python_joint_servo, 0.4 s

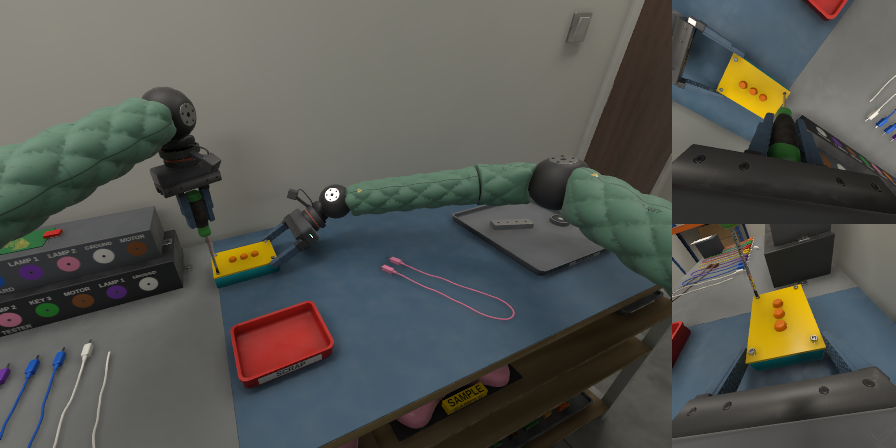R joints 91 35 -99 86 -38 34 -61, 912 23 32, 14 87 -47, 99 -15 0, 100. L joints 105 33 -93 80 101 -97 -119, 899 161 180, 0 -1 -100, -23 97 -1, 29. Torso joints 455. Base. Camera 267 210 487, 74 -44 -51, -53 -85 -4
right.servo_j([1.592, 0.606, -1.725, 1.504, -0.658, 0.598, -1.060])
right.gripper.move(0.100)
left.servo_j([1.831, 0.574, -1.617, 1.402, 1.770, -1.692, -2.077])
left.gripper.move(0.029)
torso.move(0.455)
base.move(0.000, 0.000, 0.000)

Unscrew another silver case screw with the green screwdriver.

right.servo_j([1.592, 0.605, -1.725, 1.503, -0.658, 0.599, -1.059])
right.gripper.move(0.088)
left.servo_j([1.859, 0.581, -1.662, 1.413, 1.791, -1.666, -1.219])
left.gripper.move(0.010)
